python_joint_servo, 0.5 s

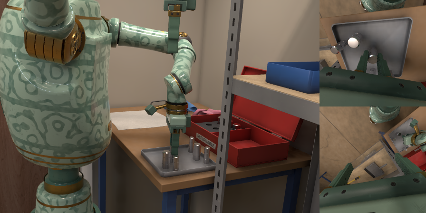R joints -6 134 38 122 -73 99 -162, 327 -250 389, 0 0 -100, 0 100 0, 110. L joints 90 9 -110 104 -126 85 -100, 354 -9 47, 0 0 -100, -11 99 0, 23. Torso joints 371. Base. Camera 311 -1039 449, -1 97 -25, 100 2 5
right.servo_j([-0.096, 2.342, 0.658, 2.131, -1.278, 1.736, -2.830])
right.gripper.move(0.110)
left.servo_j([1.568, 0.159, -1.913, 1.823, -2.191, 1.490, -1.752])
left.gripper.move(0.023)
torso.move(0.371)
base.move(0.000, 0.000, 0.000)

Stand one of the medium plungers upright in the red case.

right.servo_j([-0.098, 2.344, 0.659, 2.131, -1.278, 1.735, -2.829])
left.servo_j([1.705, 0.213, -1.808, 1.911, -2.087, 1.604, -1.810])
left.gripper.move(0.000)
